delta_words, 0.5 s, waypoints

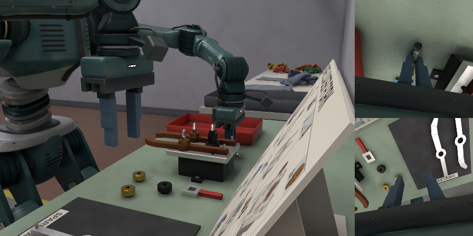R -87 142 480, -1 100 0, -54 0 -84, 41. L 132 281 783, 0 100 0, -41 0 -91, 8. Base. Camera 294, 0 24 97, 100 2 0

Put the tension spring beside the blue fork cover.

R right 0 L down 6 tipaway 0 open 28 B500500500
